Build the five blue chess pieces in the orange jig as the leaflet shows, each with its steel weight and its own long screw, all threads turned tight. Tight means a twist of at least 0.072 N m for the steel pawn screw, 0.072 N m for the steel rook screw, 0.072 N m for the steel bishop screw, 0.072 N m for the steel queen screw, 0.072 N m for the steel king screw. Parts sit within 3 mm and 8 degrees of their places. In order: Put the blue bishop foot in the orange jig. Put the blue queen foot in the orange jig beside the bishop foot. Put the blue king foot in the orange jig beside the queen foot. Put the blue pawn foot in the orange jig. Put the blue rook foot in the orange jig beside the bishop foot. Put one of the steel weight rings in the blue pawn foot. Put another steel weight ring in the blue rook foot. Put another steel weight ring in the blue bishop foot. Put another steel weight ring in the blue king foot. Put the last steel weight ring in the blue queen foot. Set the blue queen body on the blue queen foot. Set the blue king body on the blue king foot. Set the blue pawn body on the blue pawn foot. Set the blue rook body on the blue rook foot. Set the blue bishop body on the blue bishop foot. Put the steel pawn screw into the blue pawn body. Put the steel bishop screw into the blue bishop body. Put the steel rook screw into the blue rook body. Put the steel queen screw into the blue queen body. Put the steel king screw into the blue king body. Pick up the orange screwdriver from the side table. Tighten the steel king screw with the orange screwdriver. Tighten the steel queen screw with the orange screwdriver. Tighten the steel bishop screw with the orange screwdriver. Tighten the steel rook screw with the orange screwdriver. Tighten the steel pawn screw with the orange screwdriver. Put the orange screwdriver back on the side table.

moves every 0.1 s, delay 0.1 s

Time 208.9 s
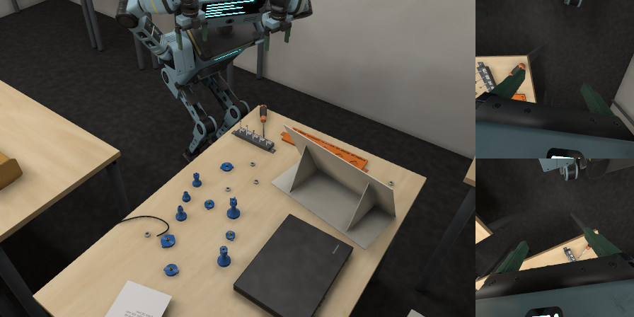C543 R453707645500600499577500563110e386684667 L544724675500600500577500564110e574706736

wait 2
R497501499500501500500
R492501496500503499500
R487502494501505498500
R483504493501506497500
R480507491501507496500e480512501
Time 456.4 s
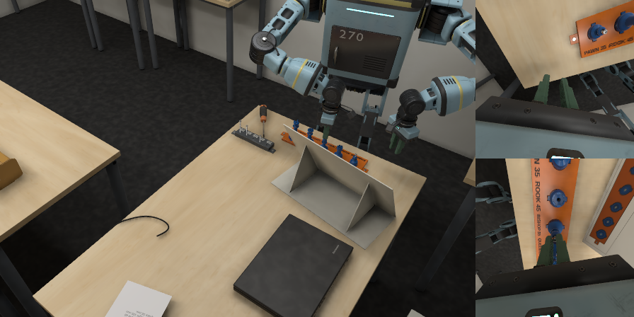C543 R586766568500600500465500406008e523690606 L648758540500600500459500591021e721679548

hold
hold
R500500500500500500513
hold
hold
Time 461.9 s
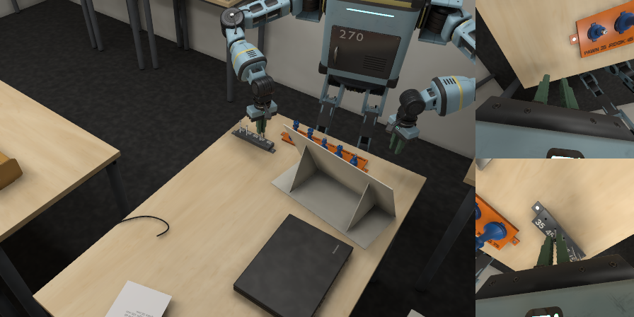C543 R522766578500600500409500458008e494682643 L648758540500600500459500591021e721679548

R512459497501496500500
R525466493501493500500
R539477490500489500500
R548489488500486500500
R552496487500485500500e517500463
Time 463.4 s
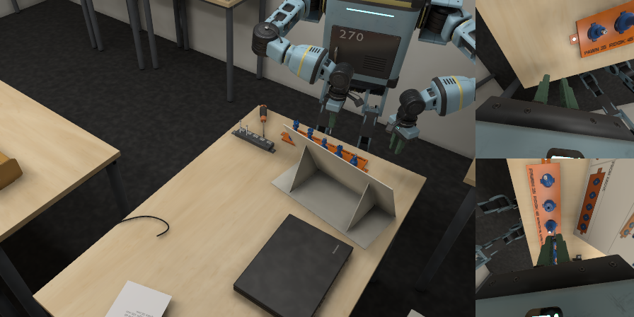C543 R591745560500600500457500410008e527679600 L648758540500600500459500591021e721679548

R517518496499495499500
R505514499
R500508499
R500503500500500500500
L500500500
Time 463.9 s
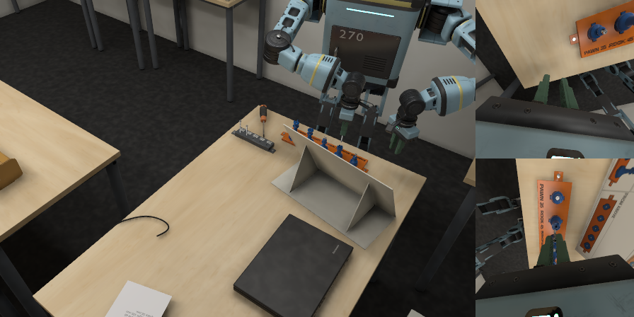C543 R599753558500600500465500406008e535683596 L648758540500600500459500591021e721679548

hold
hold
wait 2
R499505499
R499510498
R499512498
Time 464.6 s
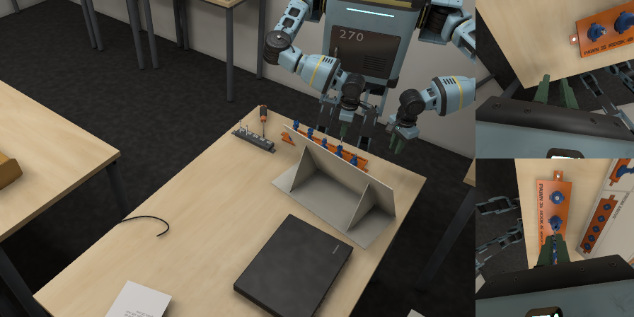C543 R599755558500600500465500406008e535684596 L648758540500600500459500591021e721679548

R500511498
R500511499
R500512500
R501517501
R501520501
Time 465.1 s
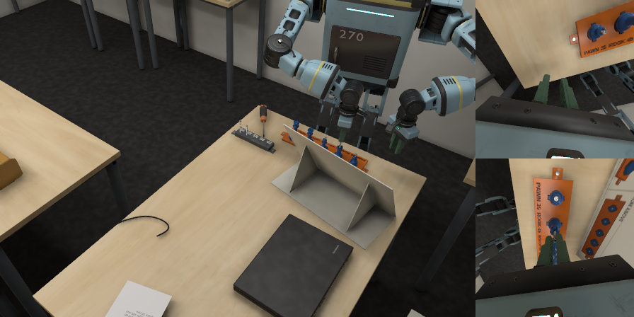C543 R599762557500600500465500406008e537687597 L648758540500600500459500591021e721679548

R500517500
R500511500
R500507500
R500506500
R500504500
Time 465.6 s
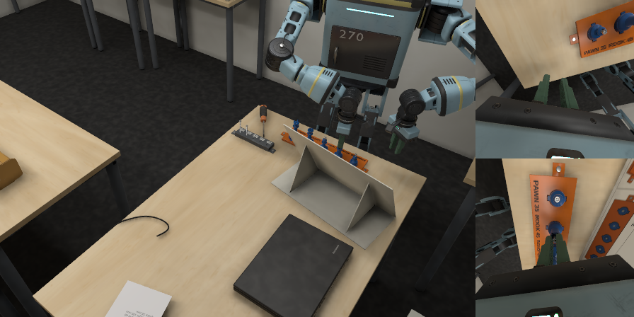C543 R599769557500600500465500406008e538692597 L648758540500600500459500591021e721679548

hold
hold
R500501500500500500513
hold
R500500500
